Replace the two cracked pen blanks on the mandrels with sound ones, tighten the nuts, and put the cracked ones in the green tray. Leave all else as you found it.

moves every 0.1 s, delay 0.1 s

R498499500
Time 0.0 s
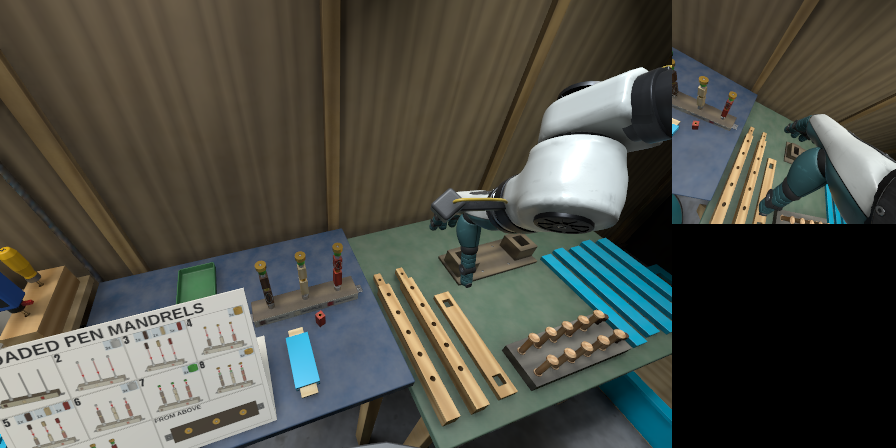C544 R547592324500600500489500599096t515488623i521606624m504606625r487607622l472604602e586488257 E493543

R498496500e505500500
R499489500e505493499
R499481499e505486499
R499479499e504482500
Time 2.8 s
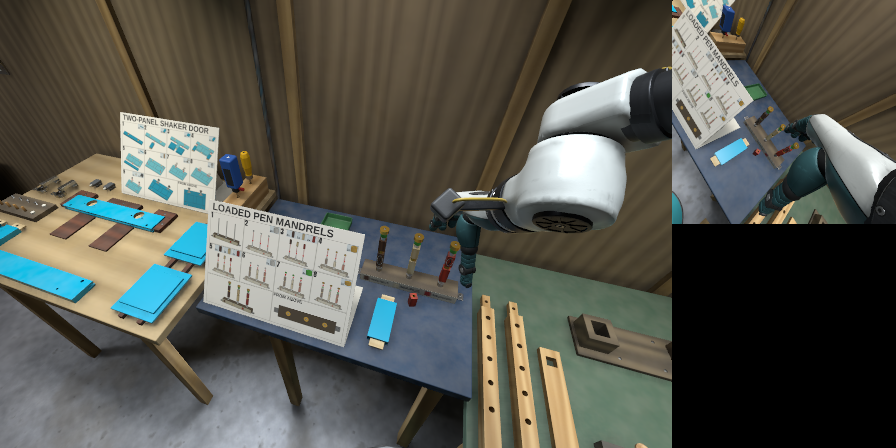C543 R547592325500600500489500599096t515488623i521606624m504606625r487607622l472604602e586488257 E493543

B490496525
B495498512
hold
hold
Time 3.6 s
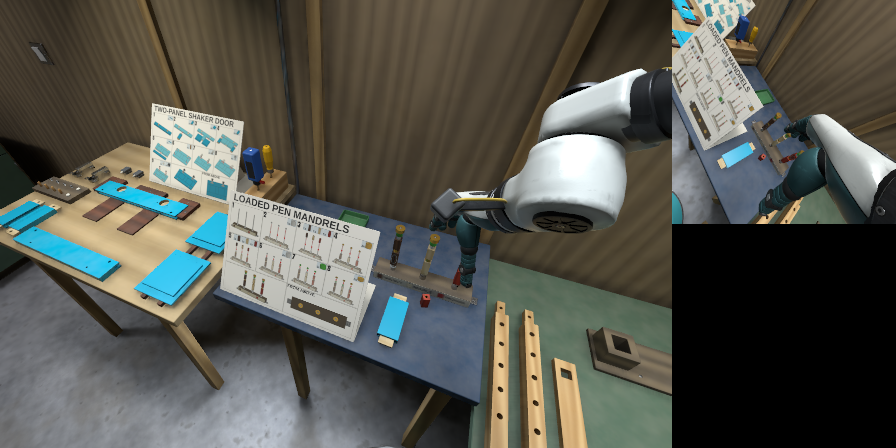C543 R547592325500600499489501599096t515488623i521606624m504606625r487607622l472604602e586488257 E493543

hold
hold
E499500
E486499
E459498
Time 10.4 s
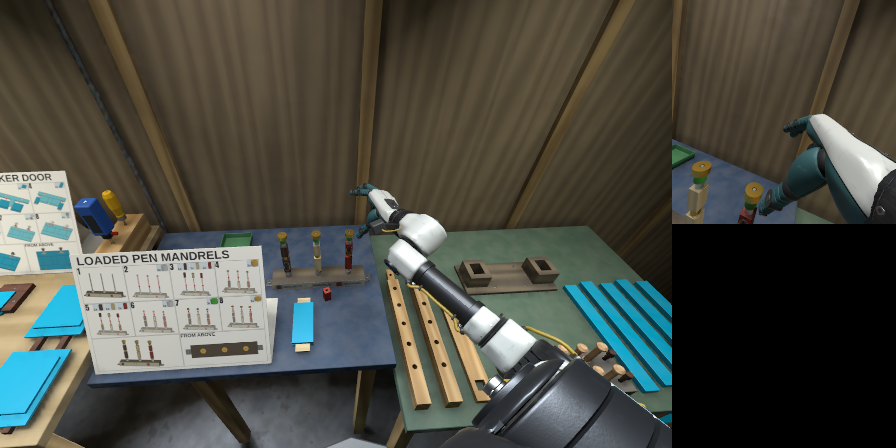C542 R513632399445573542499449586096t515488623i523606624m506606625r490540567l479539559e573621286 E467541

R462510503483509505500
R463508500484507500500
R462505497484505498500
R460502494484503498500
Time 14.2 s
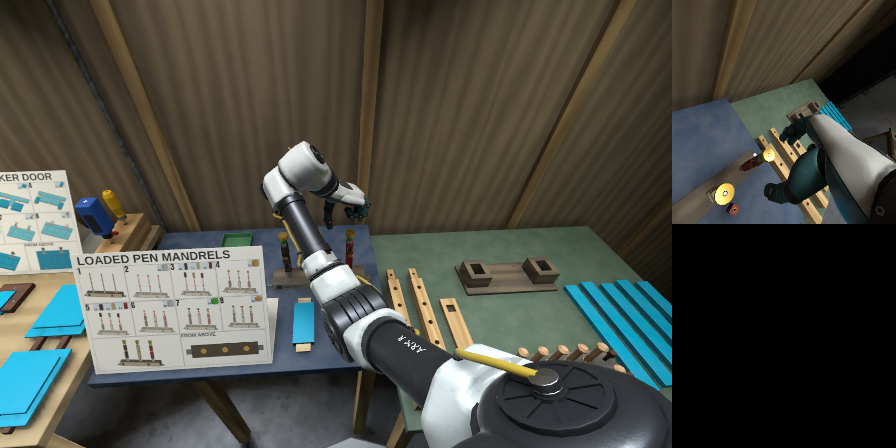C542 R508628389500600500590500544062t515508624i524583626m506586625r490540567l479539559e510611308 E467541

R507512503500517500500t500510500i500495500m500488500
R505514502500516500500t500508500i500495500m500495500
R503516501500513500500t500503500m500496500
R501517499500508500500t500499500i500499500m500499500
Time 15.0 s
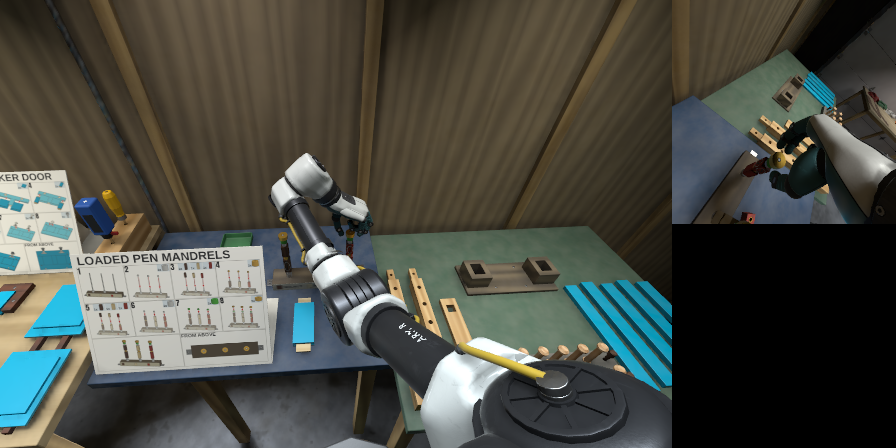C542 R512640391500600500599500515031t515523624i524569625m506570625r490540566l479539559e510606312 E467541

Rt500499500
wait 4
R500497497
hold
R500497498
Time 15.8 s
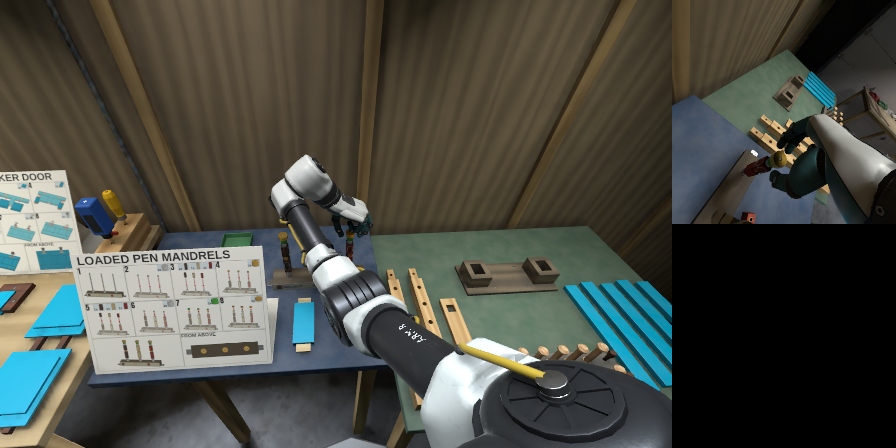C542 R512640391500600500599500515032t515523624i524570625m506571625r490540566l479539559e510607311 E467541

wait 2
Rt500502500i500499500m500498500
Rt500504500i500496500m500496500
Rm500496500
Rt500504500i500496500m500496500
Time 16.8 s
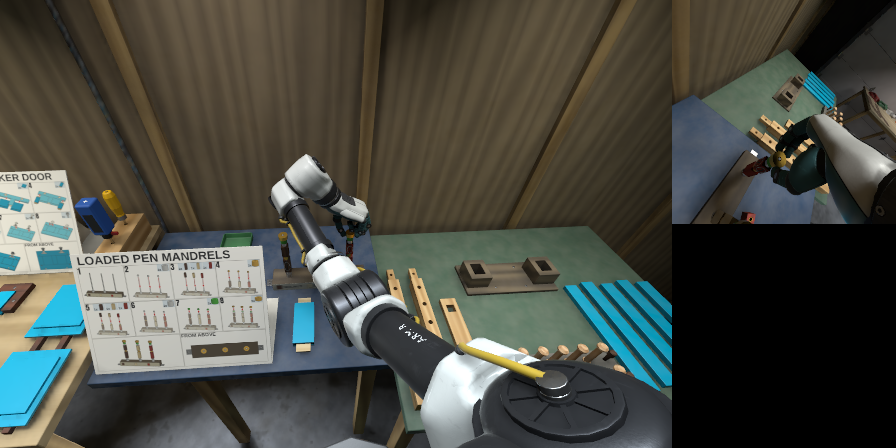C542 R512640391500600500599500515020t515529624i524564625m506563625r490540566l479539559e510607311 E467541

Rm500496500
Rt500502500i500498500m501500500
Rt500508498i499495499m500498498r500501499l500501499
Rt501510498i499494499m500497498r500500497l501500497
Rl501501497
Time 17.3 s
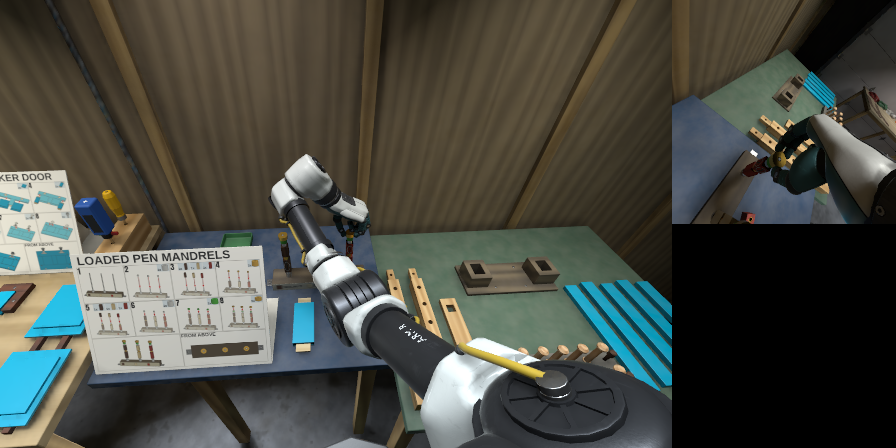C542 R512640391500600500599500515017t515530624i524563625m506561625r490540565l479539559e510607312 E467541

R499498499501486500500t501509498m500496499r500500497
R499499500501466500500r500500497l500500498
R500499500501451500500i499494498m500495498l500500498
R500499500500446500500t501511497i499493498r500500497l500500498
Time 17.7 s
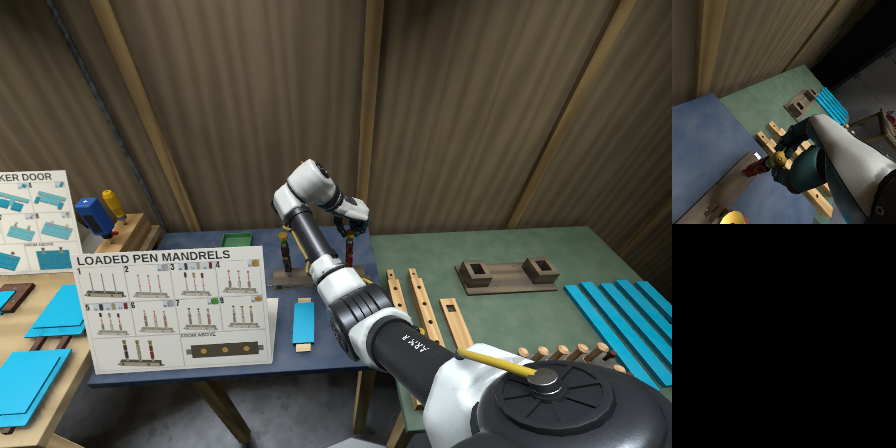C542 R512640391500600500591500542016t515531624i523564626m506561625r491540561l479540555e512612308 E467541

R500499500500446500500t501512497i499492498m500494498l500501498
R499499500501446500500t501513496r500501497l500501498
R498499500501446500500m499495498l500501498
R498499499501446500500r499501498l500501498
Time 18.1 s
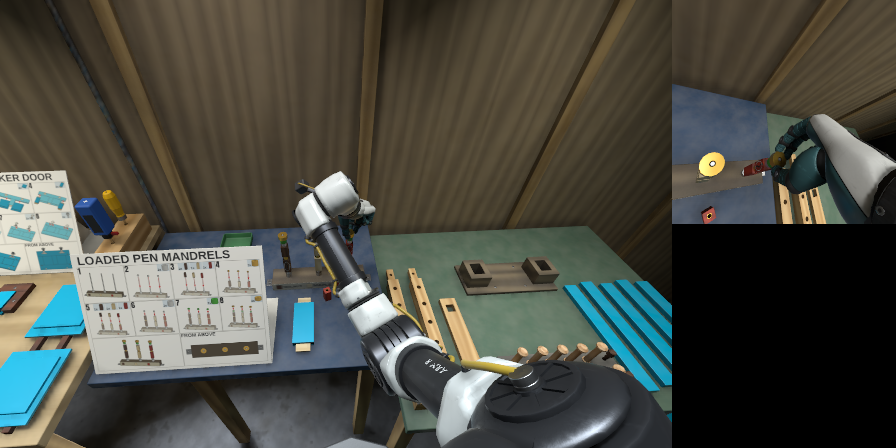C542 R512640392500600500539500592016t515530624i523563626m506560625r491541558l479541553e525623300 E467541

R498499499500447500500r499501499
R498499499500446500500
R498499499500446501500
R498499498500446501500r500502499
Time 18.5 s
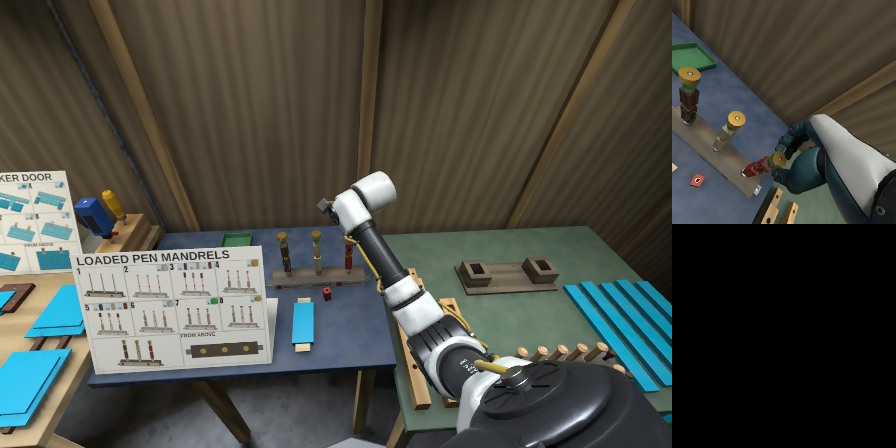C542 R512640392501600500467500594016t515531624i523563626m505560625r490541557l478541551e545623300 E467541

R498499498499446501500
R498499498499446501500
R499499497499446501500
R499499497500446500500
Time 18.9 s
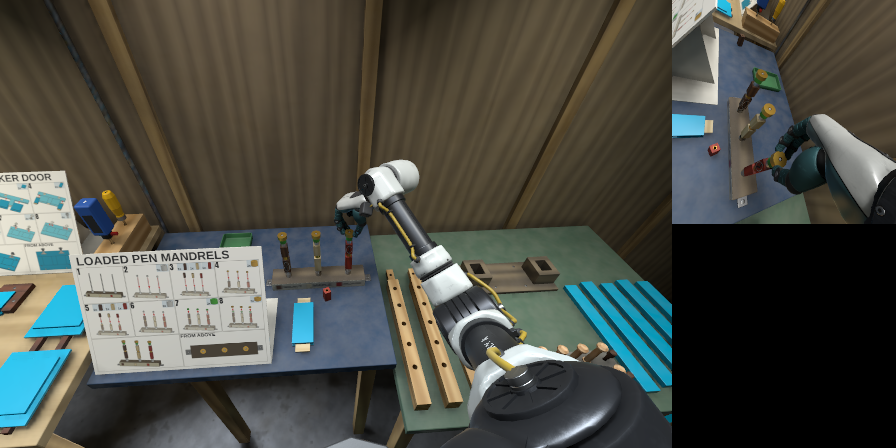C542 R511640392500600500408500539016t515531624i523563626m505560625r490543556l478541551e554611310 E467541

R499499497500450500500
R499499497500456500500
R499499497500462500500
R500499496500474500500
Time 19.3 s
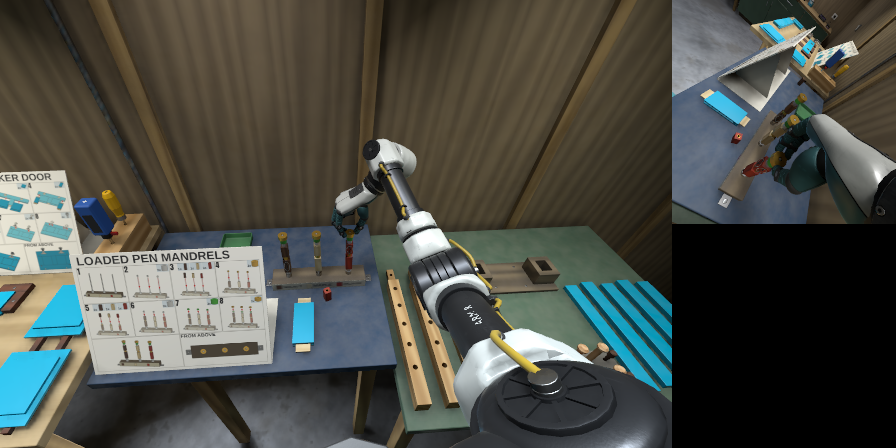C542 R512640392500600500401500485016t515531624i523563626m505560625r490543556l478541551e545602319 E467541

hold
R500499497t501513497m501496499
hold
hold
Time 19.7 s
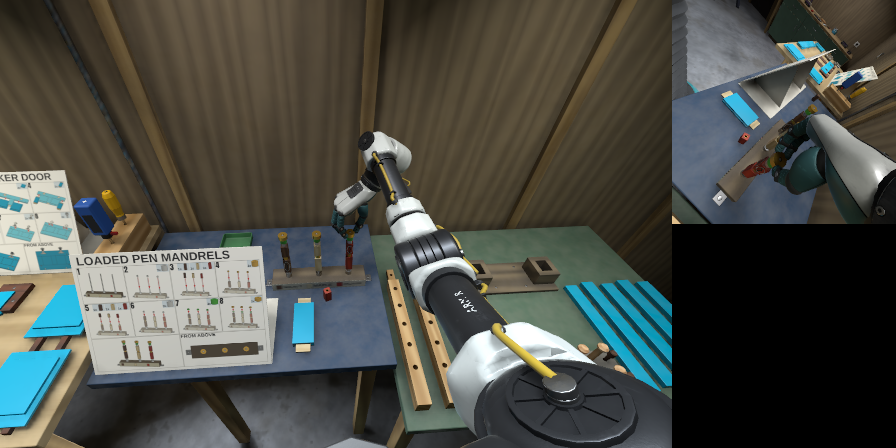C542 R511640392499600500405499469016t514530624i523562626m506560625r490543556l478541551e539595324 E467541

R500499497500506499500t501507498i500496499m500498499
R500499497500514499500t501501500i500499500m499499500
R501499497500528499500t501498500i500502500m499502500
R501499497500539500500t501497500i499505500m500504500
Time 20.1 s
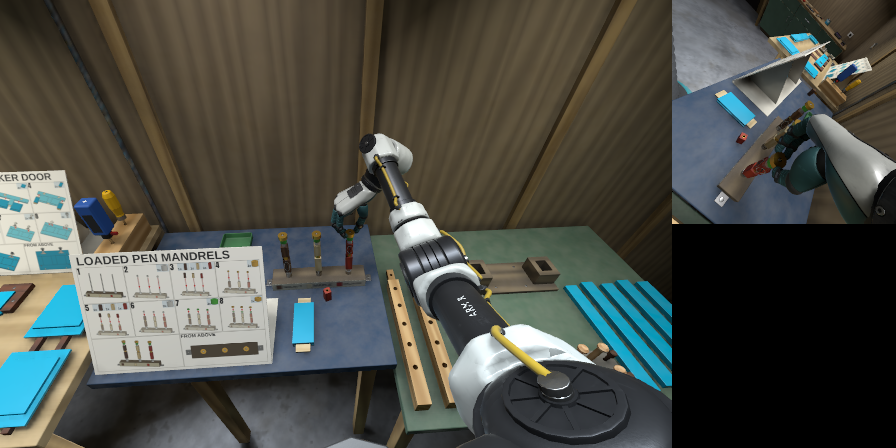C542 R511640392500600500402500480018t513529624i524563626m506561625r490543556l478541551e541598322 E467541

R501499497500547500500t501496500i500505500m500504500
R500498498500552501500
R499498499501555501500t500499500m500501499
R498498499501555501500m500500499
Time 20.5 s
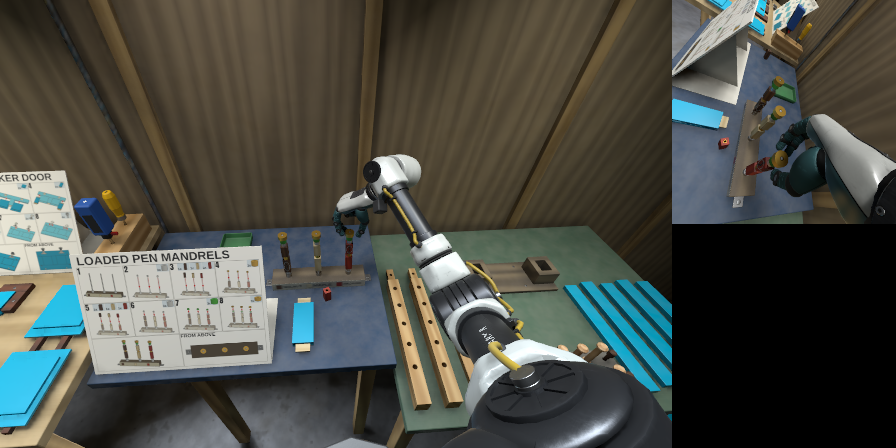C542 R512640392500600499410501543027t514525624i524568626m506566625r490543556l478541551e554610311 E467541

R497498498501555500500i500501500m500502500r500498502l500499501
R498498499501555500500t501500500r500499504l500499503
R499498499500555500500r500497504l501497504
R499498499500555500500m501501500r500499506l501499505
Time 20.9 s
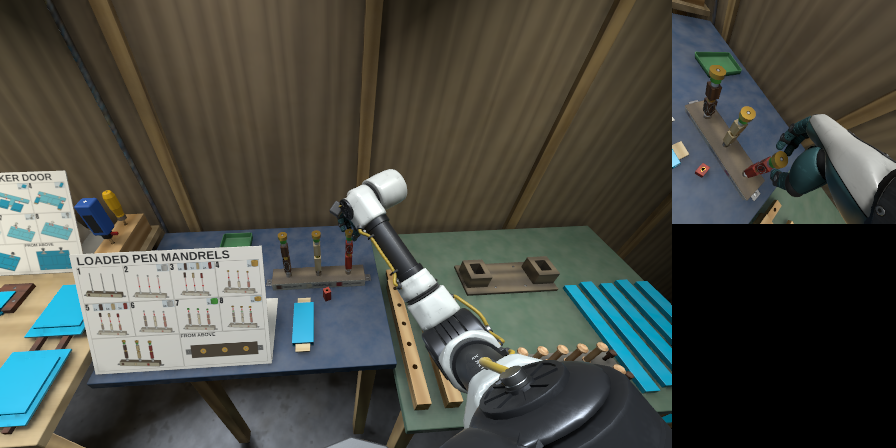C542 R512640392499600500472500596028t515525624i524569626m506567625r490541559l478540554e547622300 E467541

R499498499500555499500r500500504
R499498499500555499500r500500504l500500502
R499497499500556499500l500500502
R499497499500556499500r500500502
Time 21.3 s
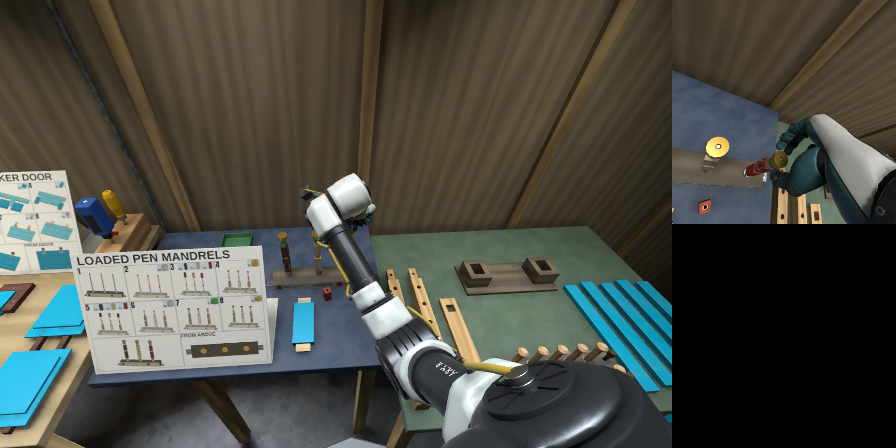C542 R512641392498600500536501593028t515525624i524569626m507568625r490540564l479539557e532624299 E467541

R499497499500556498500l500500502
R499498499500555498500r500500501
R499497498500554499500
R500497498500552500500
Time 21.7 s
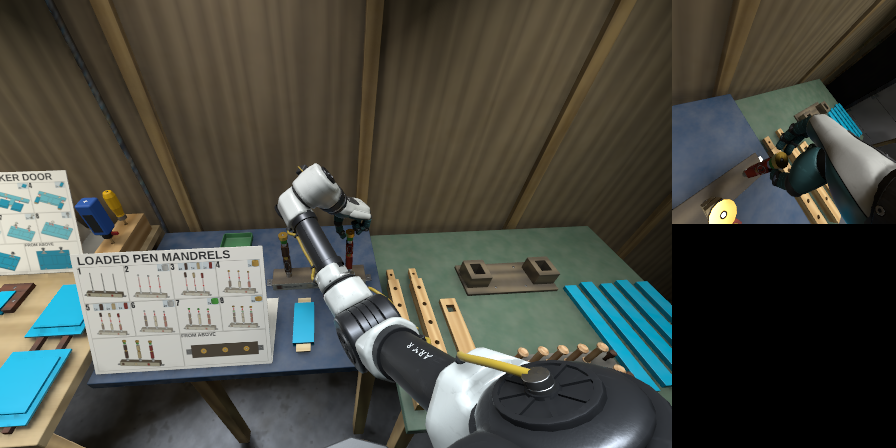C542 R512641392499600500590500543028t515525624i524569626m507568625r490540566l478539559e515615306 E467541

R501496498500542500500
R500497498499523499500
hold
R500498498500501500500
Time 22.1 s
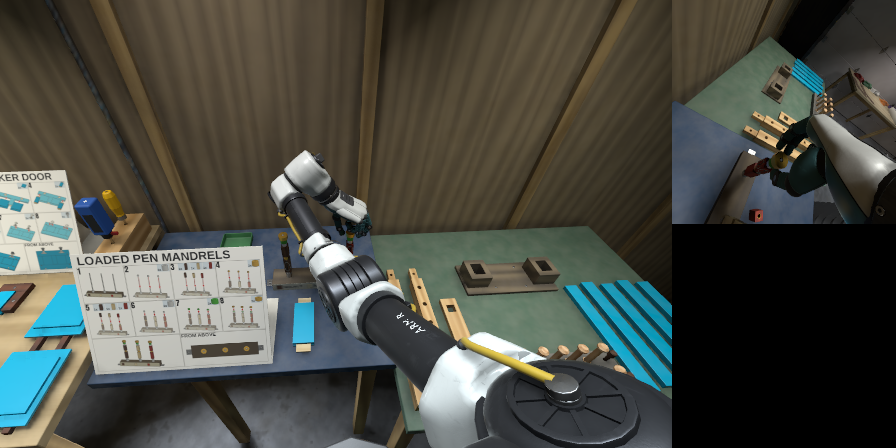C542 R512640391500600500600500497028t515525624i524569626m507568625r490540566l478539560e508601315 E467541

hold
R500498498
Rt500505500i500494499m500496500
hold
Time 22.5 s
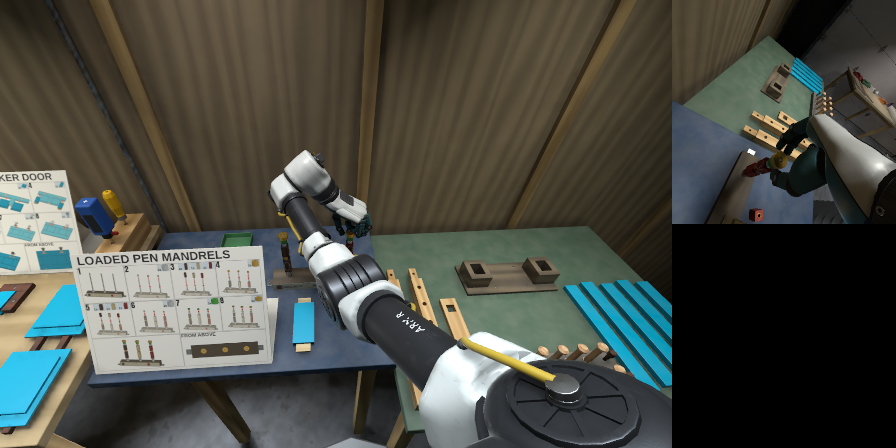C542 R512640392500600500600500496028t515525624i524569626m507568625r490540566l478539560e508601315 E467541

Rt500505500i500494500m500495500
Rt500499500i500496500m500495500
Rt500499500i500501500m500498500
Rt500506498i500499499r500500499
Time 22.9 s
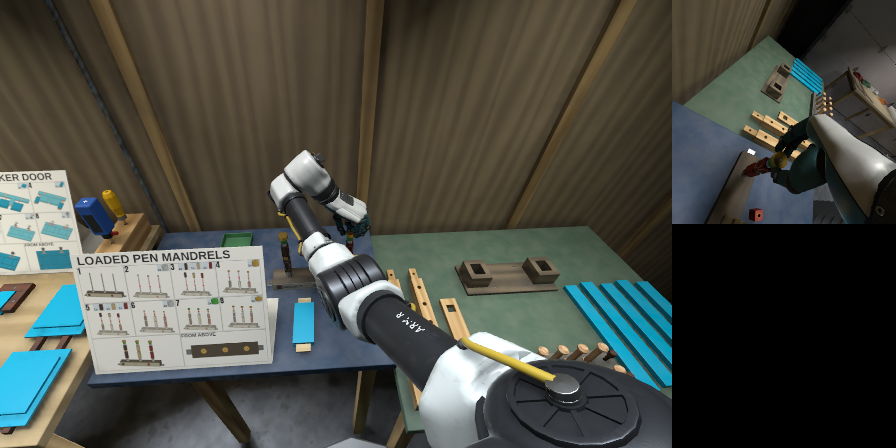C542 R512640392500600500600500496020t515528625i524563626m507563626r490540566l478539560e508601315 E467541

Rt501513497i499496499m499497498r500500497l501500498
hold
R500498499500498500500m500496498r500500497l501501497
R500498499500483500500i499495498r500500497
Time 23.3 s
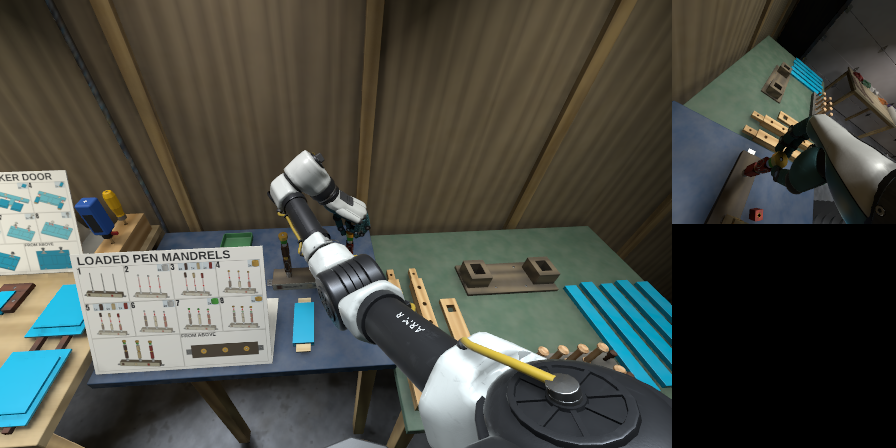C542 R512640392500600500600500497018t515530624i524563625m506563625r490540563l479539558e508601315 E467541

R500498498500465500500m500495498r500500497l501500498
R500498498501451500500r500500497l500500498
R500498498501446500500t500511497i499494499m500494498r500500497l500500498
R500498498501444500500t500513496i499493498l500500498
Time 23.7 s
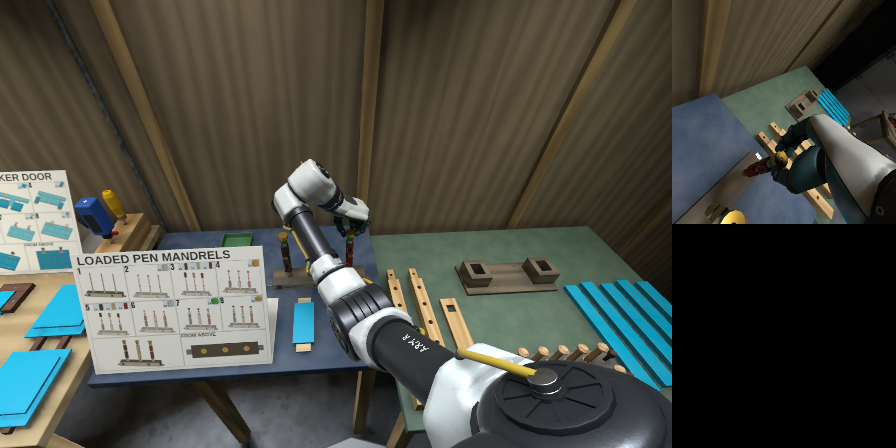C542 R512640392500600500590500544017t516530624i523563625m506563625r490540560l479540555e512612308 E467541

R500498499500444500500r500501498l500501498
R500498499500443500500l500501498
R500498499501443500500r499501498
R500498499501444500500
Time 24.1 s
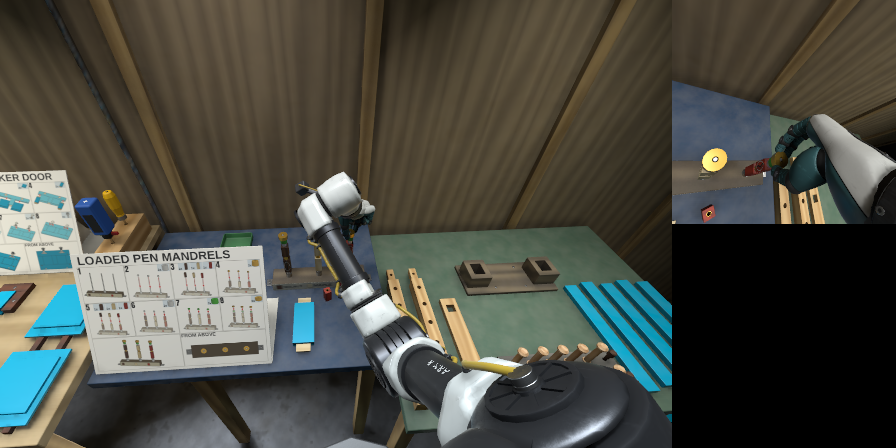C542 R512640392500600500525500597017t516530624i523562625m507563625r490541557l479541552e532624299 E467541

R500498499500443500500t499513496m499494498r500501499l500501499
R499498499500443500500
R500498498500443501500
R500498499499444501500r499501499
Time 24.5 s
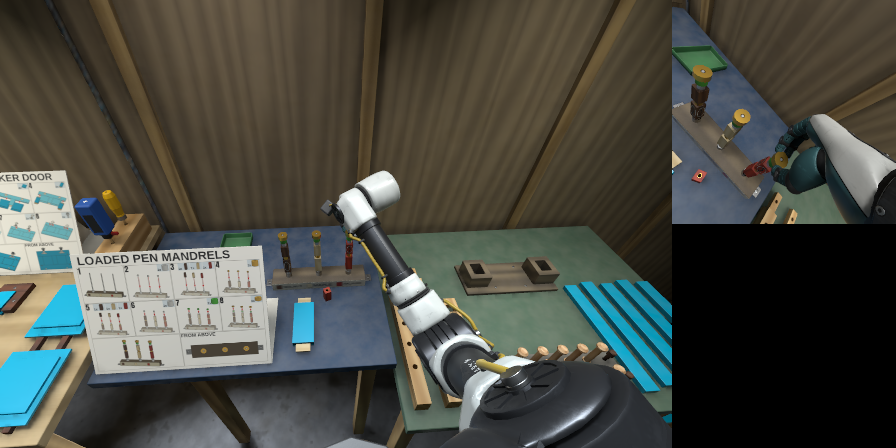C542 R511640392501600500458500591017t515531624i523562625m506563625r490542556l478542551e547622300 E467541

R500498499499445501500
R499498499499445501500
R500498499499446501500
R500498499499449501500
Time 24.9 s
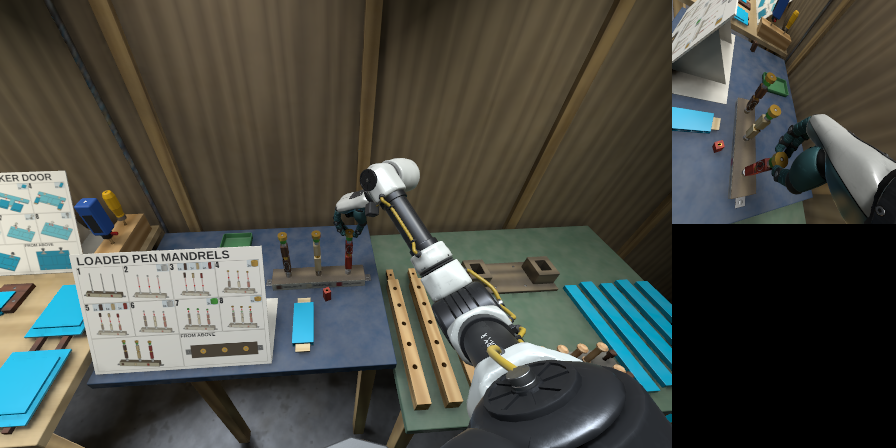C542 R511640392501600500407501537017t515531624i523562625m506563625r489543556l478542551e555612309 E467541

R499498499500454501500
R499498499500458500500
R499498498500468500500
R499498498500482500500
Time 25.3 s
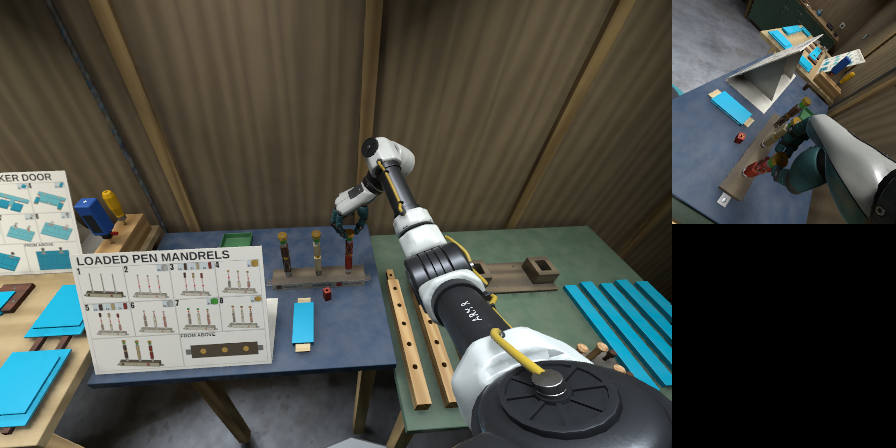C542 R511640392500600500403500477017t515530624i523562625m506563625r489543556l478542551e543600321 E467541

hold
hold
hold
R499498498500507499500t499507498i500497499m500497498
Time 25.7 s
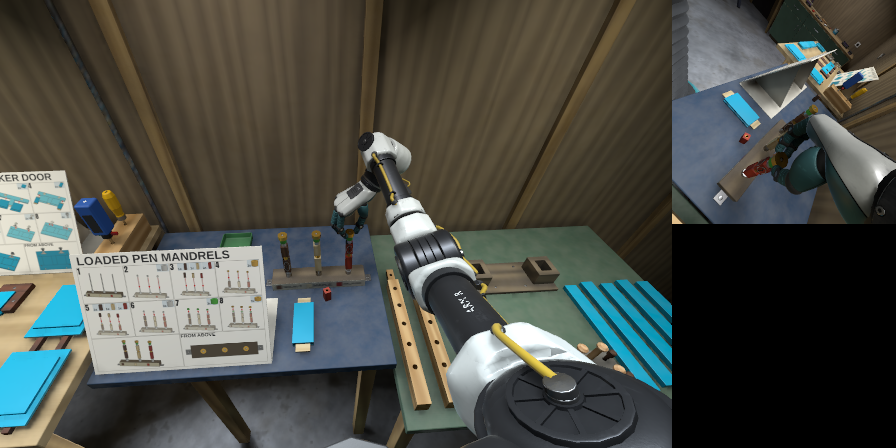C542 R511640392500600501405500468017t515530624i523562625m506562625r489543556l478542551e538596324 E467541

R499498498500514500500t501500500i500500501m500499500
R500498498500527500500t500498500i500502500m500502500
R500498498500538500500t501497500i500504500m500504500
R500498497500546500500
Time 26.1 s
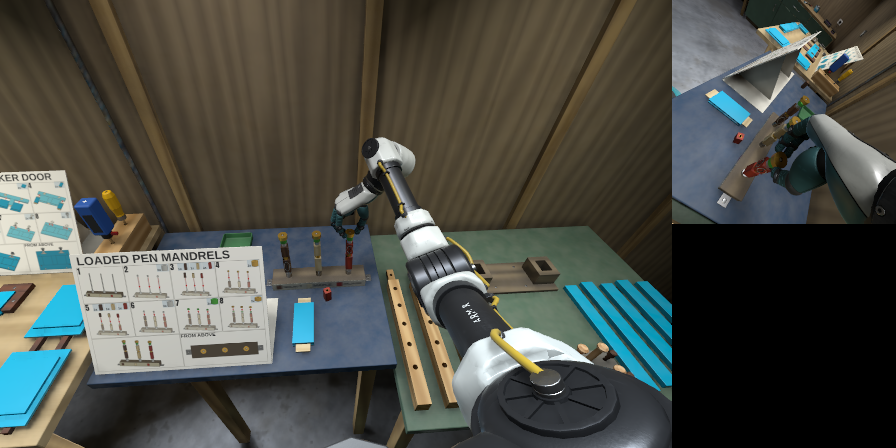C542 R512640392501600500400501501022t515528624i524564625m506565625r489543556l478542551e548604317 E467541

R500498498500551501500i500502500
R499498498500553501500t500499500i500502500m500502500r500500503l501498502
R498499498500554501500r500499503l501497503
R498499498500555500500r500498507l500498505
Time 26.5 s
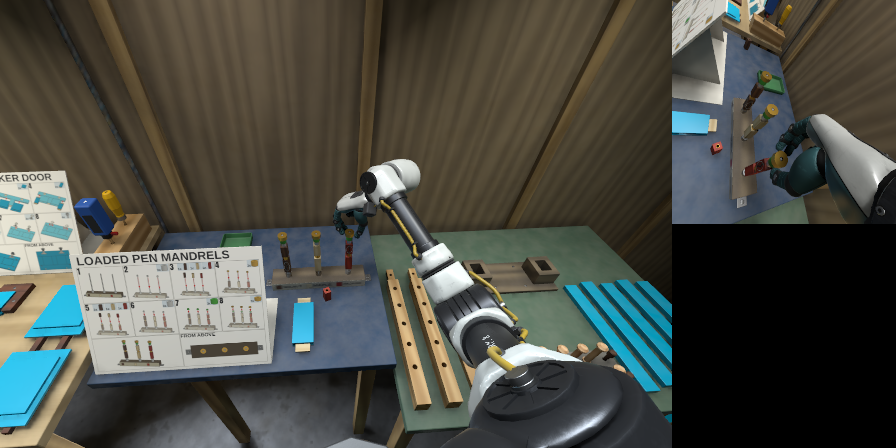C542 R511640392500600500419500558026t516526624i524567625m506567625r490542557l478540552e556613308 E467541

R499499499500556500500i500501500r500500504l500499504
R499499499500555500500r500500504
R499499499500555500500l501500502
R500499499499556499500r500500502l501500502
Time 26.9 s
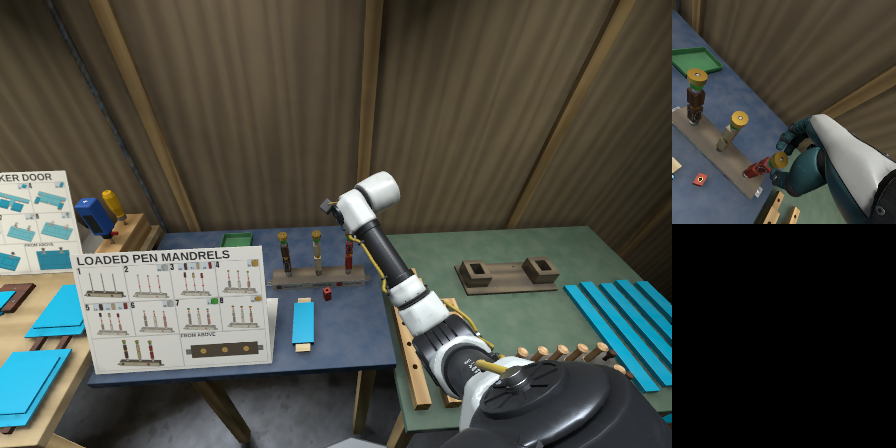C542 R511640392499600500480499598027t516526624i524568625m506568625r490541563l478539557e547622300 E467541

R500499499499556499500r500500502
R499499499499555499500l500500502
R499499499499555499500r500499501
R499498499499556499500r500499501
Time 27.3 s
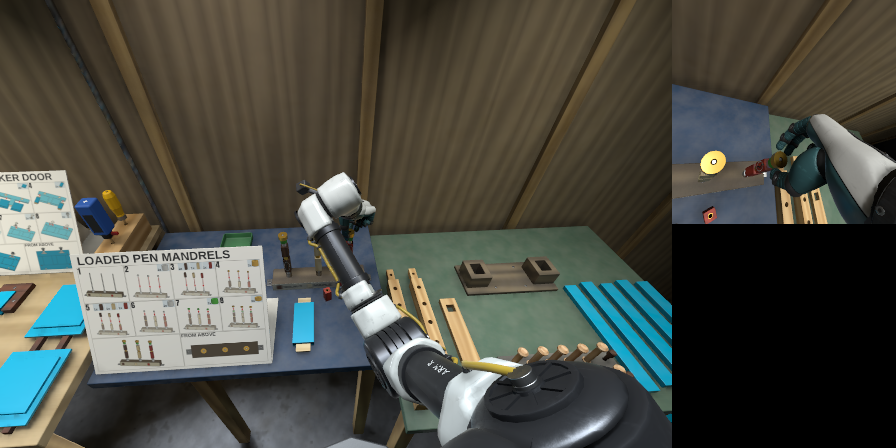C542 R512640392498600501561500579027t516526624i524568625m506568625r490541565l478539560e522621301 E467541

R499498498499556499500
R499498498499554499500
R499498498499552499500
R500497498499542499500
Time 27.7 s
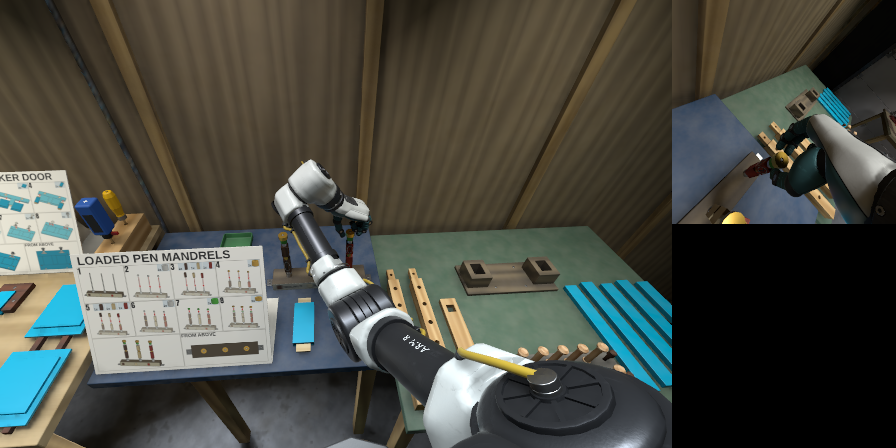C542 R512641392499600501597500526027t516526624i524568625m506568625r490540566l478539560e512612308 E467541

R500496497499524499500
R500497497
hold
hold
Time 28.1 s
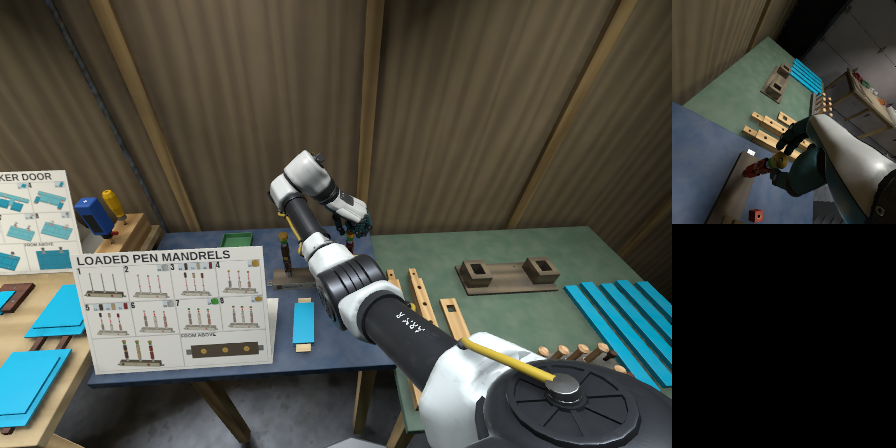C542 R512640391501600500600499496027t516526624i524568625m506568625r490540566l478539560e508601315 E467541

Rt499504500i500496500m500496500
hold
Rt500504500i500496500m500496500
Rt500499500i500496500m500496500
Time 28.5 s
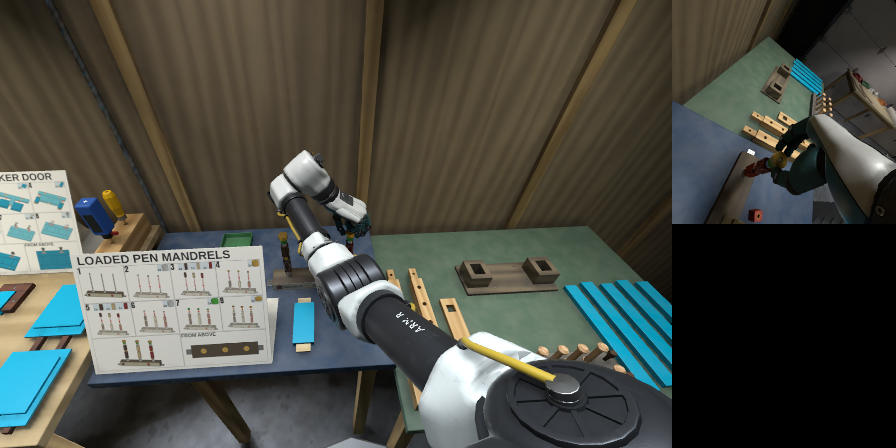C542 R512640392500600500600500497020t515529624i524565625m506564625r490540566l478539560e507601315 E467541

Ri500498500m500496500
Ri500501500m500496500
Rt500504499i500498499m500500499
Rt501509498i499495499m500498499r500500498l501501498
R499498498500498500500r500500497
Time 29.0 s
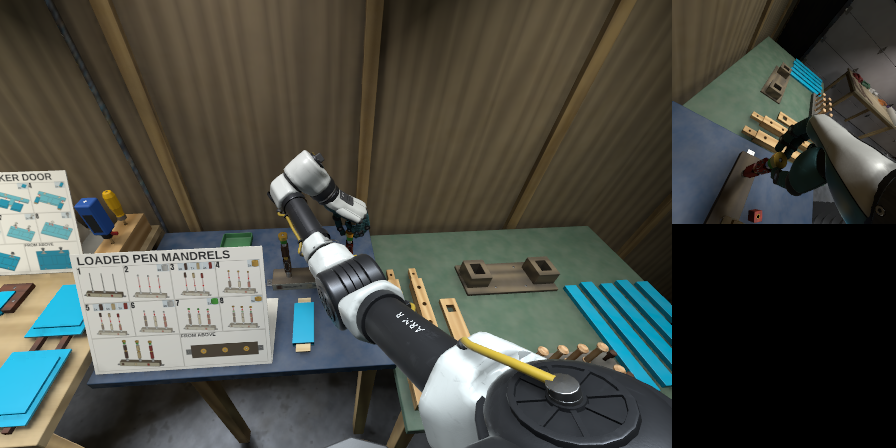C542 R512640392500600500600500497020t515528624i524564625m506561625r490540566l478539560e507601315 E467541

R499498499500483501500t501508499m500496499r500500497l501501497
R500499499500465501500t501508498i499495498m500496498r500500497
R500499498501452501500i499494498r500500497l501500498
R500498498501446500500t500509498i499494498m500495498r500500497l500500498
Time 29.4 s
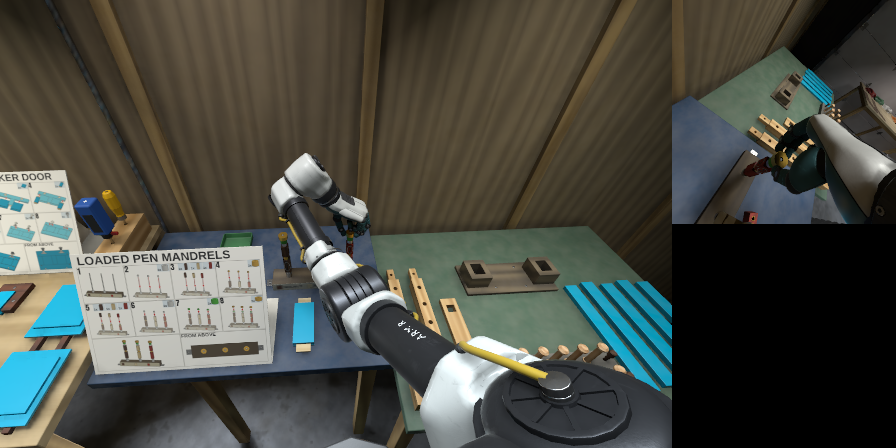C542 R512640392499600499598501519017t515530624i524563625m506562625r490540562l479540557e510607311 E467541

R500498499501444500500t500510497i499493498r500500497l500500498
R499498499501444500500t499512497m500495498l500500498
R499498499501443500500r500501497l500501498
R499498499501443500500l500501498
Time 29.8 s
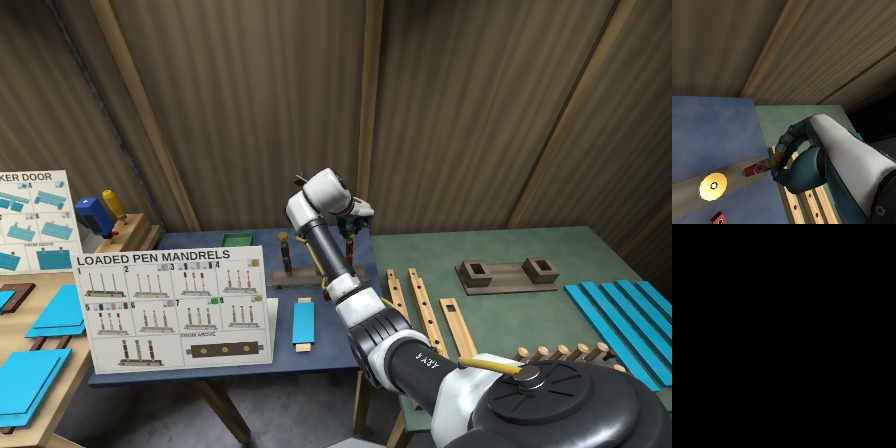C542 R512640392499600500559501581016t516531624i524563625m506561625r490540559l479540554e522621301 E467541

R499498499501444500500l500501498
R499498498501444500500
R499498498500444500500r500501499l500501499
R499498498500443500500
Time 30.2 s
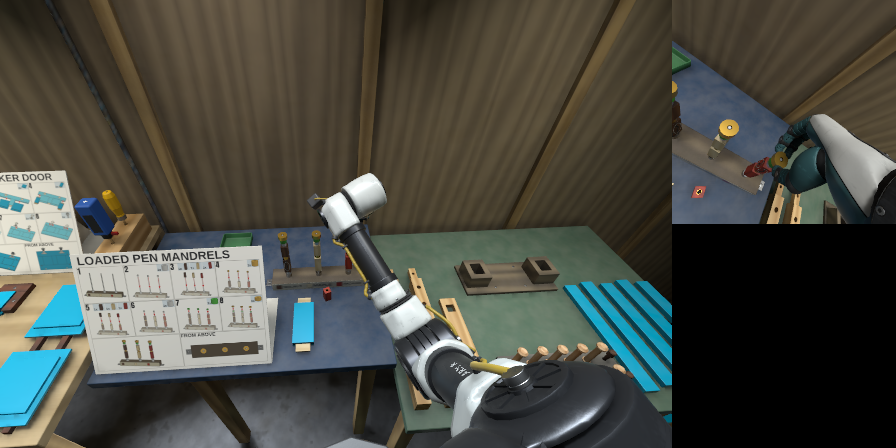C542 R511640392500600500476500597016t514531624i524563625m506562625r490541557l478541552e547622300 E467541

R499498499500444501500
R499498498500445501500t501511497m500494498r500501499
R499498498500446501500
R499499499500446500500
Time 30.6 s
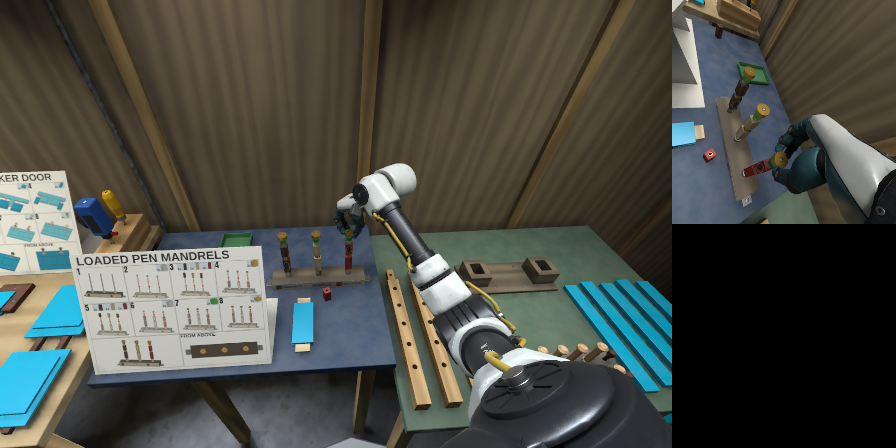C542 R511640392501600500421500561016t514531624i524562625m506562625r490542556l478542551e555615306 E467541

R499499499500448500500
R499498498500454500500
R500498498500459500500
R499498498500468500500
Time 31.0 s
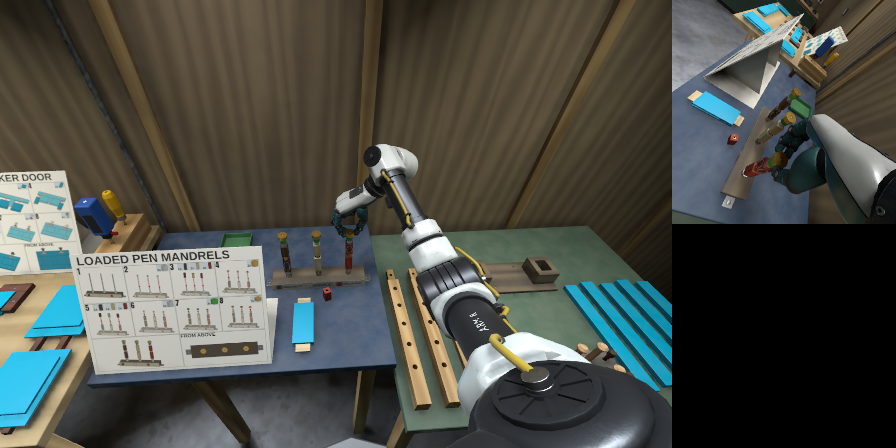C542 R511640392500600500400500497016t515531624i524562625m506561625r490543556l478542551e547604318 E467541

R499498497500482500500
hold
hold
hold
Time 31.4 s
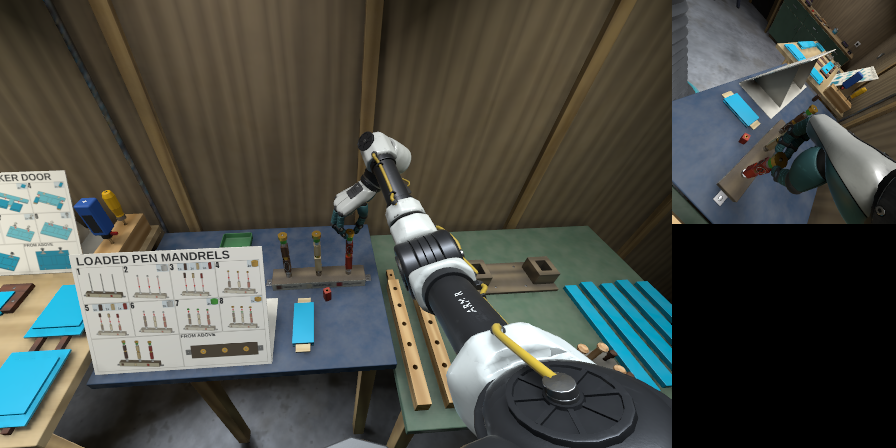C542 R511640391500600500405500468016t515530624i524562625m506561625r490543556l478542551e539596323 E467541

R500498498500506500500t500506498i499497499m500498499
R500498498500514500500t501500500i500500501m500499500
R500498498500527500500t500498500i500502500m500502500
R500498498500538500500t501496500i500504500m500504500
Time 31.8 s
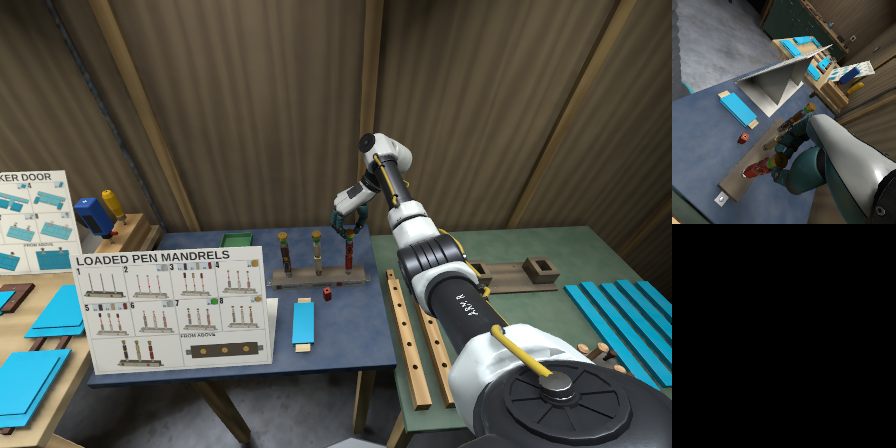C542 R511640391500600500403500476018t515529624i524563625m506561625r490543556l478542551e541598322 E467541

R500499498500546500500i500504499m500504500
R500498498500551500500
R499498498500554501500i500502500m500503500r500498503l500500502
R498498498500555501500r500498506l501498505
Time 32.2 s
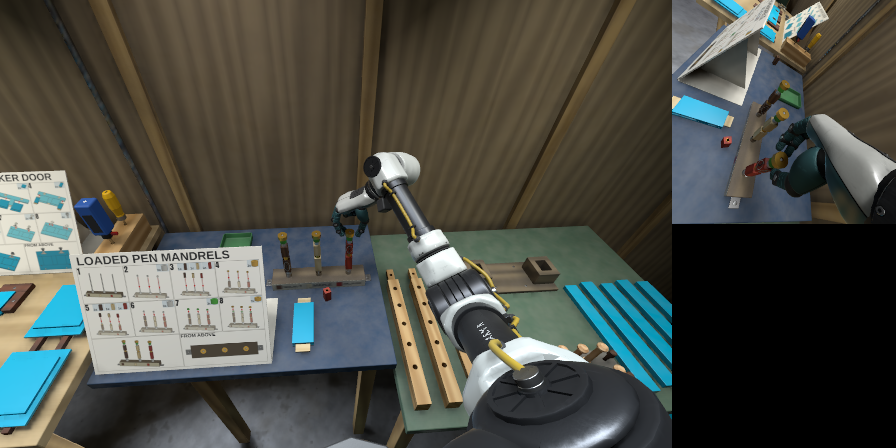C542 R511640392501600500406501534026t515525624i524567625m506565625r490543556l478542551e554610311 E467541

R498499498500555501500
R499499499500555500500m501501500l500499502
R500499499500556500500r500500502l500499503
R499499499500555499500r500500502l501499503
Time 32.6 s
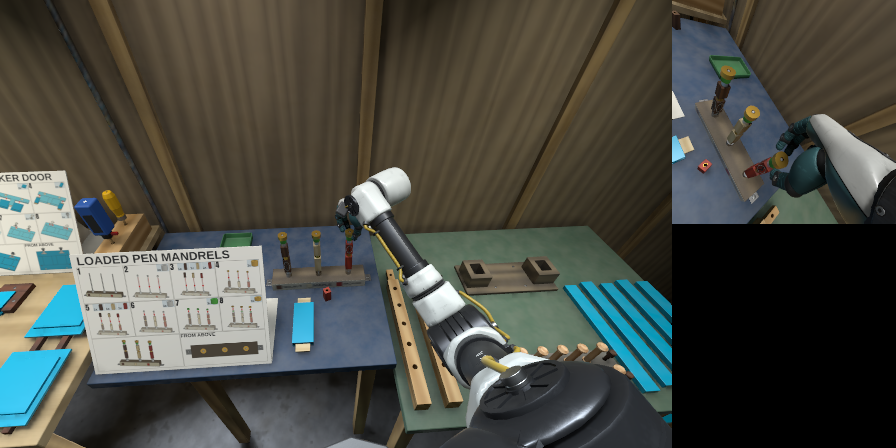C542 R511640392499600500454500589027t516525624i524568625m506567625r490541561l478540556e551620302 E467541

R499499499500556499500r500500502
R499499499499555499500r500500502l500500502
R499499499499555499500t499500500r500500502l500500501
R499498499499555499500r500500502
